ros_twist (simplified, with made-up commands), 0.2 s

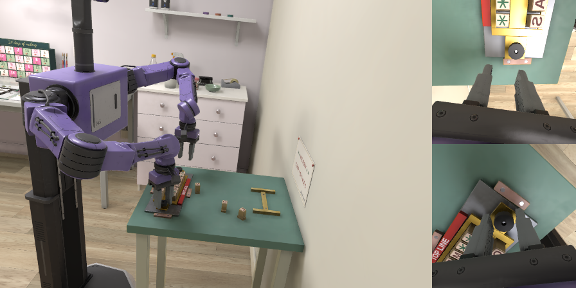R 393 -96 39, 0 0 -100, -56 -83 0, 36. L 376 198 90, 0 0 -100, -100 3 0, 37. Base. Camera 730 -1012 666, -17 91 -38, 97 22 10

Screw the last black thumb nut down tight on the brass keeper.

right_twist: {linear: {x: 0.000, y: 0.000, z: 0.000}, angular: {x: 0.00, y: 0.00, z: 2.05}}
right_gripper: {position: 0.036}
left_twist: {linear: {x: 0.000, y: 0.000, z: 0.000}, angular: {x: 0.00, y: 0.00, z: 0.00}}
left_gripper: {position: 0.037}
cmd_vel: {linear: {x: 0.000, y: 0.000}, angular: {z: 0.00}}
